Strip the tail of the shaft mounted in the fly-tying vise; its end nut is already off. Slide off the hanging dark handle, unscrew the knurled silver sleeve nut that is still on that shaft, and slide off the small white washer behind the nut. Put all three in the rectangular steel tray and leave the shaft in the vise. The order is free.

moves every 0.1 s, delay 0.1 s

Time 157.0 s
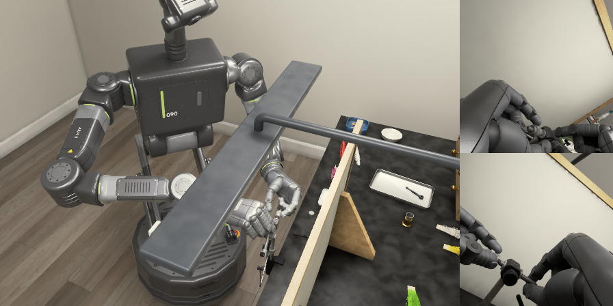C538 R519672396559577475568436464000t518540624i519552625m507545563r490543556l478542551e396656425 L526673414457504410410500543011t515471624i515434625m506456574r490460566l478461560e533714533

L501507501
hold
hold
L499498501
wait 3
L498498500
hold
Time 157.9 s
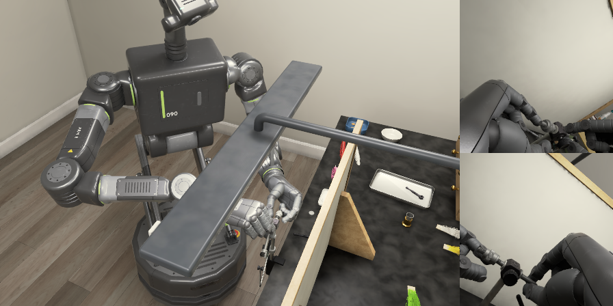C538 R519672396559577475568436464000t518540624i519552625m507545563r490543556l478542551e396656425 L527675414457504410410500543011t515471624i515435625m506456574r490460566l478461560e532715534

L499498501
hold
hold
hold
hold
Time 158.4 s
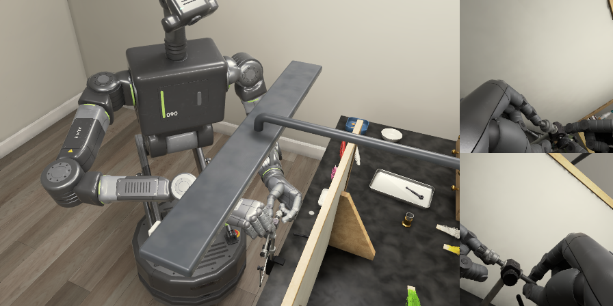C538 R519672396559577475568436464000t518540624i519552625m507545563r490543556l478542551e396656425 L527675414457504410410500543011t515471624i515435625m506456574r490460566l478461560e532715534

L504498499
L509495497
L507484497
L501475500
L491478504
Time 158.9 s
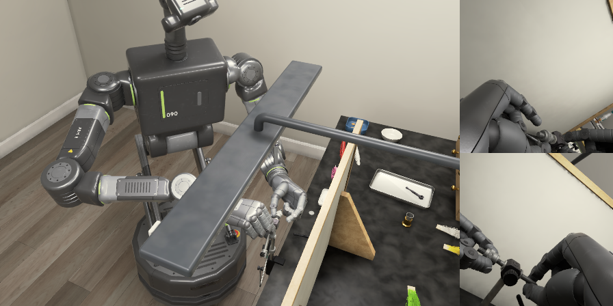C538 R519672396559577475568436464000t518540624i519552625m507545563r490543556l478542551e396656425 L529670412457504410410500543013t514474624i515435625m506456574r490460566l478461560e535713531

L486493507e494501499
L487512507e491504511
L497522504e492504515
L507518499
L512504495
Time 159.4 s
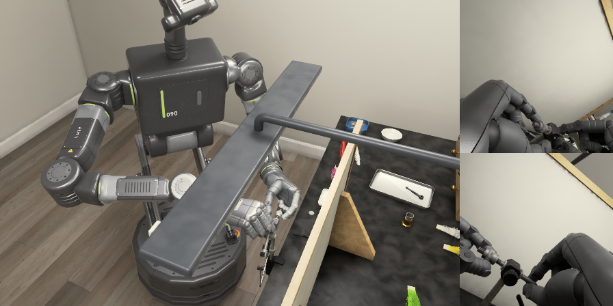C538 R519672396559577475568436464000t518540624i519552625m507545563r490543556l478542551e396656425 L527675414457504410410500543011t515471624i515434625m506456574r490460566l478461560e532714534

L510485495
L502475499
L492479504
L486493508
L487511507e490505510
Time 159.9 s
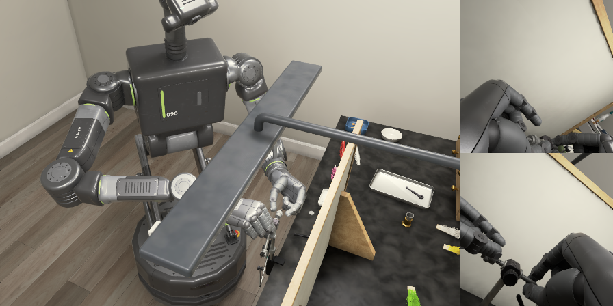C538 R519672396559577475568436464000t518540624i519552625m507545563r490543556l478542551e396656425 L527668414457504410410500543011t515471624i515435625m506456574r490460566l478461560e534713531

L496522504
L507518498
L513505495
L511485495
Rt501522490 L502476499
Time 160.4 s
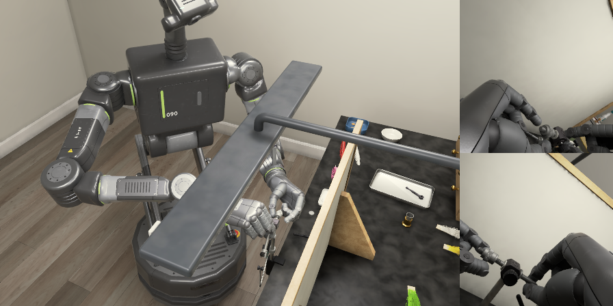C538 R519672396559577475568436464000t518540624i519552625m507545563r490543556l478542551e396656425 L529673413457504410410500543013t513473624i515435625m506456574r490460566l478461560e535713533

L491478504
L486492508
L488511507e491504510
L496522504
L507518498
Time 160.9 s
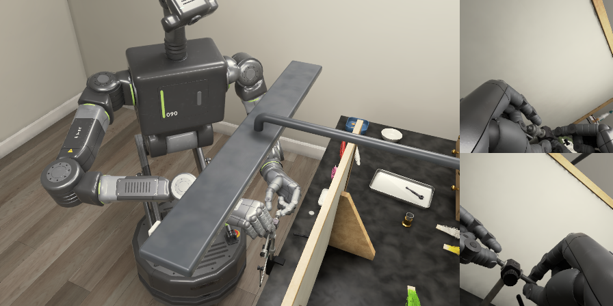C538 R519672397559577475568436464000t518540624i519552625m507545563r490543556l478542551e396656425 L526672415458504410409500542012t515471624i515432626m506456574r490460566l478461560e533714534

L512505495
L510485495
L502475499
L492478504
L486493508
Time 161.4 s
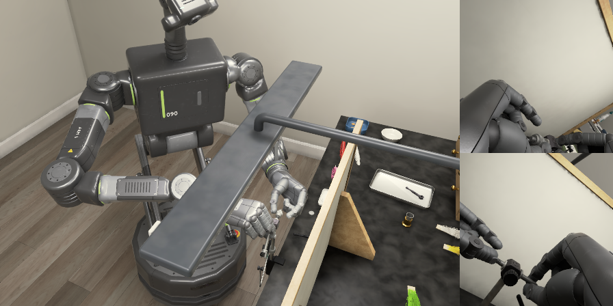C538 R519672396559577475568436464000t518540624i519552625m507545563r490543556l478542551e396656425 L529668413457504410410500543011t515472624i515435625m506456574r490460566l478461560e536713530

L488511507e491505510
L496522504
L507518498
L512505495
L510485495
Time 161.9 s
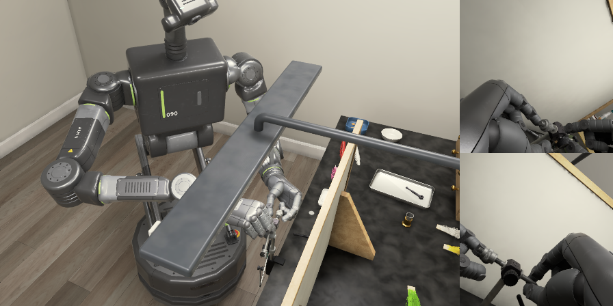C538 R519672396559577475568436464000t518540624i519552625m507545563r490543556l478542551e396656425 L528674414457504410410500543011t515471624i515435625m506456574r490460566l478461560e535714534

L502476499
L492479504
L486493507e495502499
L488511507
L496521504
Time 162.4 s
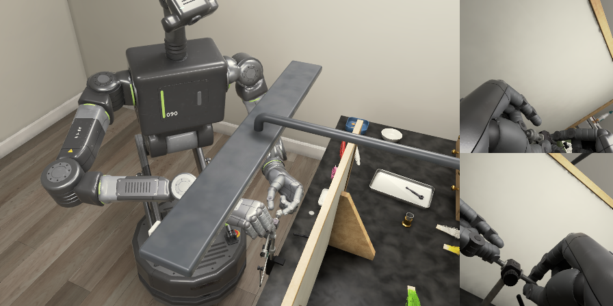C538 R519672396560577475568436464000t518540624i519552625m507545563r490543556l478542551e396656425 L526670415457504410410500543011t515471624i515435625m506456574r490460566l478461560e535713532

L506518499
L512505495
L511486495
L502475499
L492478504e505497489
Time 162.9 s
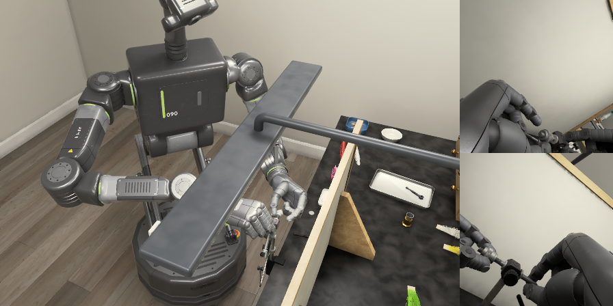C538 R519672396559577475568436464000t518540624i519552625m507545563r490543556l478542551e396656425 L529670413457504410410500543013t514474625i515435625m506456574r490460566l478461560e537713532

L486492507
L488511507
L495522504
L507518499
L512505495
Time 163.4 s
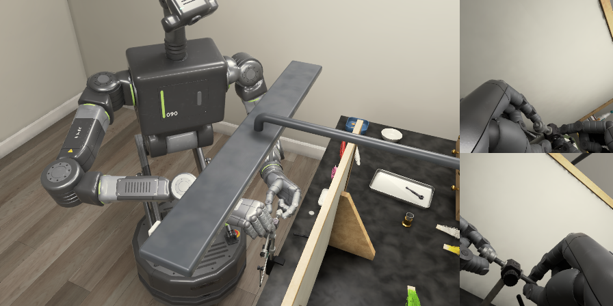C538 R519672397559577475568436464000t518541624i519552625m507545563r490543556l478542551e396656425 L527675415457504410410500543011t515471624i515434625m506456574r490460566l478461560e534714535

L510485495
L502475498e514493485
L492478504
L487493508
L490512506
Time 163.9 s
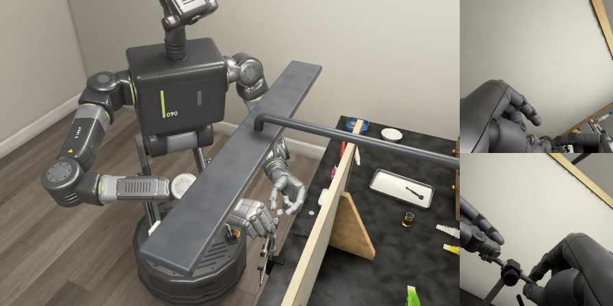C538 R519672396559577475568436464000t518540624i519552625m507545563r490543556l478542551e396656425 L527668414457504410410500543011t515471624i515435625m506456574r490460566l478461560e537713531

L499522502
L503518500
hold
hold
L504498499
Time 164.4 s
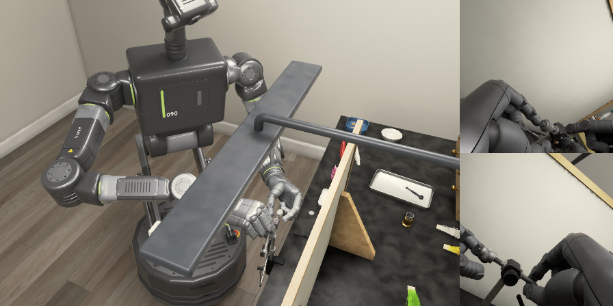C538 R519672396559577475568436464000t518540624i519552625m507545563r490543556l478542551e396656425 L527675415457504410410500543011t515471624i515435625m506456574r490460566l478461560e534714535

L509495497
L507485497
L500475500e513493485
L491478504
L486493507
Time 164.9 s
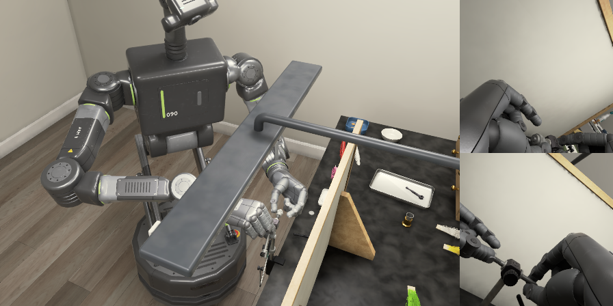C538 R519672396559577475568436464000t518540624i519552625m507545563r490543556l478542551e396656425 L529668414457504410410500543011t515472624i515435625m506456574r490460566l478461560e539712531

L488512507
L496521504
L507518499
L512505495
L510485495
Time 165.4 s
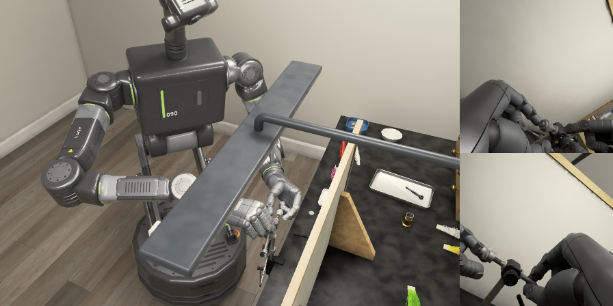C538 R519672396559577475568436464000t518540624i519552625m507545563r490543556l478542551e396656425 L529675414457504410410500543011t515471624i515435625m506456574r490460566l478461560e536713535

L502475499e515493484
L492478504e505497489
L486493507
L488511507
L495522504
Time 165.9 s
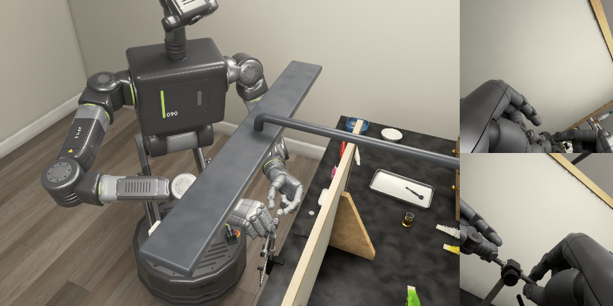C538 R519672396559577475568436464000t518540624i519552625m507545563r490543556l478542551e396656425 L526670415457504410410500543011t515471624i515435625m506456574r490460566l478461560e536713533

L507518499
Rt502521491 L512505495
L511485495e517492489
L502475499e515492484
L492478504
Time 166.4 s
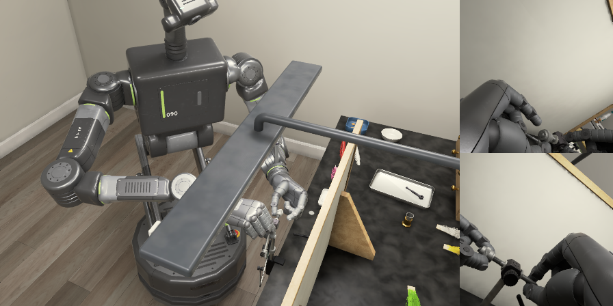C538 R519672396559577475568436464000t518540624i519552625m507545563r490543556l478542551e396656425 L530670414457504410410500543013t514474625i515435625m506456574r490460566l478461560e539712532

L486493507
L488512507
L496522504
L506518499
L512505495
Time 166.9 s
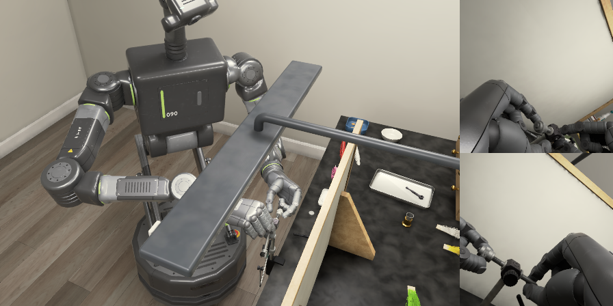C538 R519672396559577475568436464000t518540624i519552625m507545563r490543556l478542551e396656425 L527675415457504410410500543011t515471624i515434625m506456574r490460566l478461560e535714536

L510485495
L503475498e515492484
L492478504
L486493508
L487512507
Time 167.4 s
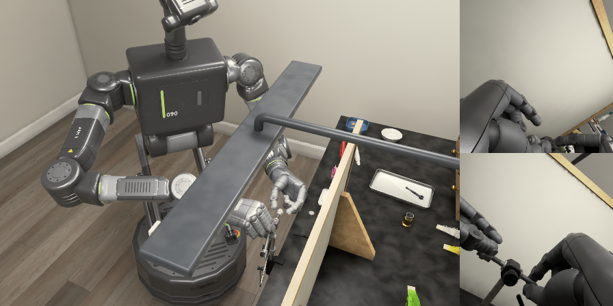C538 R520672396559577475568436464000t518540624i519552625m507545563r490543556l478542551e396656425 L527668415457504410410500543011t515471624i515435625m506456574r490460566l478461560e538712532

L496521504
L507518498
L512505495
L510486495
L502475499e515493485
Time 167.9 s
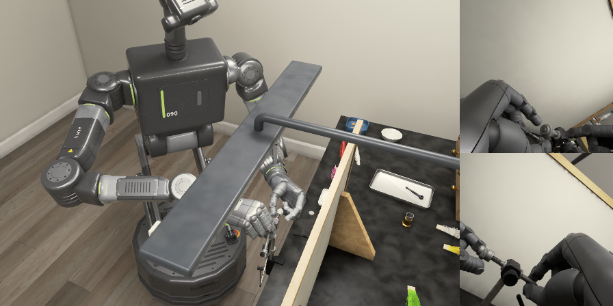C538 R520672396559577475568436464000t518540624i519552625m507545563r490543556l478542551e396656425 L530673414457504410410500543012t514472624i515435625m506456574r490460566l478461560e538712534

L492478504e506496489
L486492508e495502498
L488512507
L496522504
L507518498
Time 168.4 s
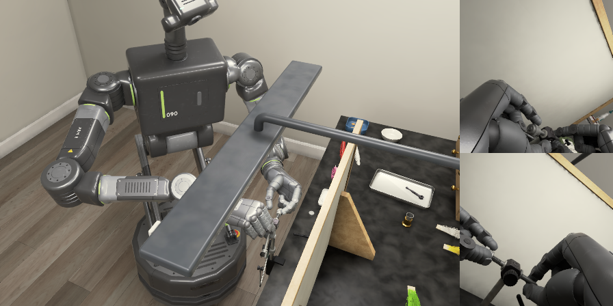C538 R519672396559577475568436464000t518540624i519552625m507545563r490543556l478542551e396656425 L527673416458504410409500542012t515471624i515432626m506456574r490460566l478461560e536713535

L512504495
L510485495
L502476499
L492479504e505496489
L486493508e496501499
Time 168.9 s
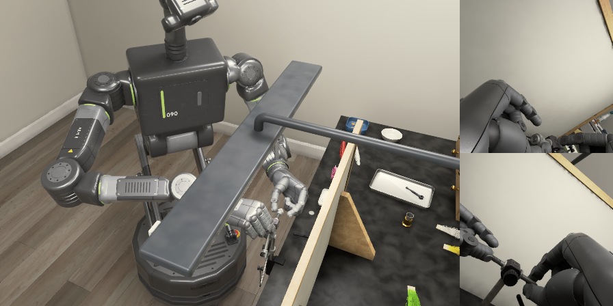C538 R519672396559577475568436464000t518540624i519552625m507545563r490543556l478542551e396656425 L529668414457504410410500543011t515472624i515435625m506456574r490460566l478461560e540711532

L488511507
L496521504
L507518498
L512505495
L510486495
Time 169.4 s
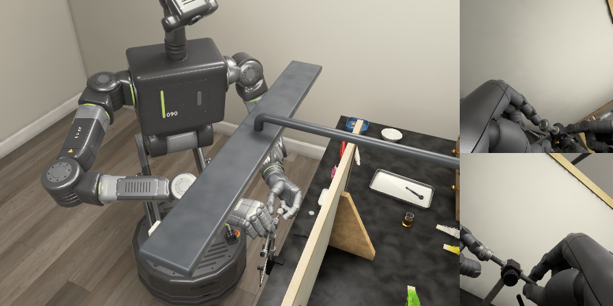C538 R519672396559577475568436464000t518540624i519552625m507545563r490543556l478542551e396656425 L529675415457504410410500543011t515471624i515435625m506456574r490460566l478461560e538713536

L502475499
L492478504
L486492507e496501498
L490511506
L499522502
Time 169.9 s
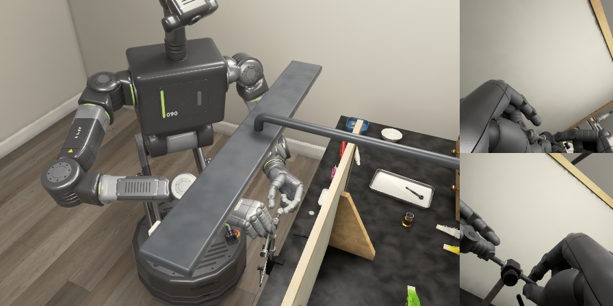C538 R519672396559577475568436464000t518540624i519552625m507545563r490543556l478542551e396656425 L527670416457504410410500543011t515471624i515435625m506456574r490460566l478461560e538712533

L504519500
hold
L499499501
hold
hold
L505498499
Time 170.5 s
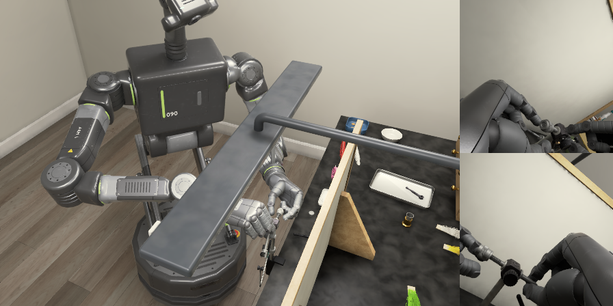C538 R519672396559577475568436464000t518540624i519552625m507545563r490543556l478542551e396656425 L528675416457504410410500543011t515471624i515435625m506456574r490460566l478461560e537713536

L509495497
L507484498
L500475500
L492478504e505497489
L486493507
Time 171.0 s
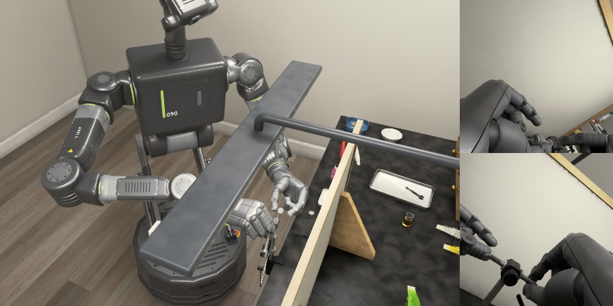C538 R519672396559577475568436464000t518540624i519552625m507545563r490543556l478542551e396656425 L529668415457504410410500543011t515472624i515435625m506456574r490460566l478461560e541711532

L488512507
L496522504
L507518499
L512505495
L510485495
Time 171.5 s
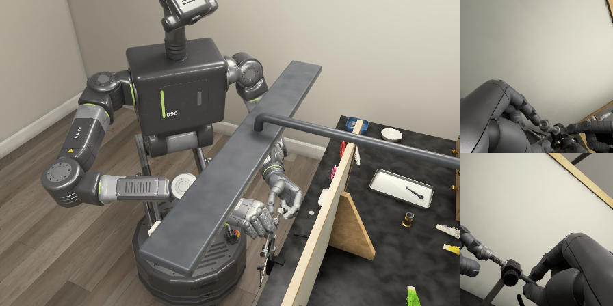C538 R519672396559577475568436464000t518540624i519552625m507545563r490543556l478542551e396656425 L529675415457504410410500543011t515471624i515435625m506456574r490460566l478461560e538713536

L502475499e515492484
L492479504
L486493507
L487511507
L496522504
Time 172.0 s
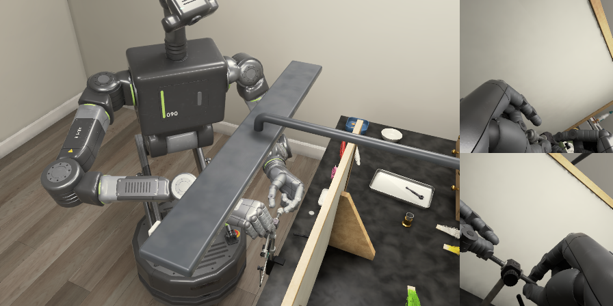C538 R519672396559577475568436464000t518540624i519552625m507545563r490543556l478542551e396656425 L527670416457504410410500543011t515471624i515435625m506456574r490460566l478461560e539712534

L507518498
L512504495
L510485496
L502475499e515492485
L492478504
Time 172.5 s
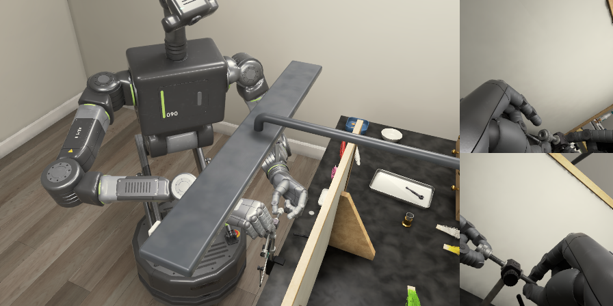C538 R519672396559577475568436464000t518540624i519552625m507545563r490543556l478542551e396656425 L530670415457504410410500543013t514474624i515435625m506456574r490460566l478461560e541711534

L486493507
L488512507
L496522504
L507518499
L512504495
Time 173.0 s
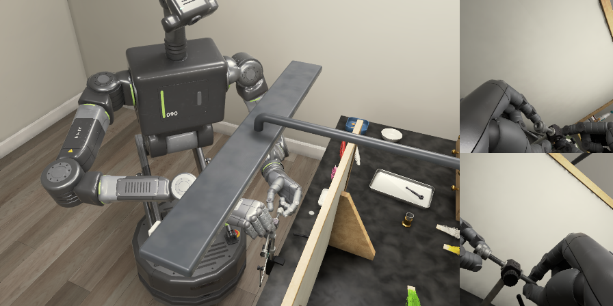C538 R519672396559577475568436464000t518540624i519552625m507545563r490543556l478542551e396656425 L528675416457504410410500543011t515471624i515434625m506456574r490460566l478461560e538713537

L511485495
L502475499e515492485
L492479504
L485493507
L487511507
